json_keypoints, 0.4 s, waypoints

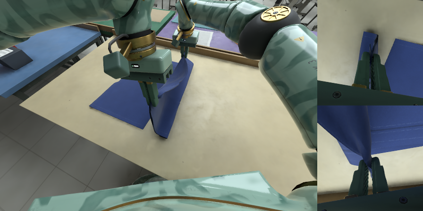R 727 -201 82, 15 -19 -97, 49 87 -9, 8. L 364 -7 188, -26 -13 -96, 47 85 -25, 5. Base. Head -6 57. Camera 199 -7 420, 54 -5 -84, -10 -99 0
{"right": {"points": [708.6, -178.7, 198.3, 720.2, -213.6, 83.2, 734.0, -189.4, 80.7]}, "left": {"points": [395.3, 8.7, 302.6, 369.3, 3.2, 184.9, 357.8, -17.6, 191.0]}, "base": [0.0, 0.0, 0.000], "head": [-0.101, 0.999]}

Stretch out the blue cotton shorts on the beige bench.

{"right": {"points": [710.2, -181.1, 198.4, 720.8, -214.0, 82.6, 734.2, -190.4, 80.4]}, "left": {"points": [394.8, 8.2, 302.9, 369.6, 3.8, 184.9, 357.3, -18.4, 191.3]}, "base": [15.3, 26.0, 0.000]}
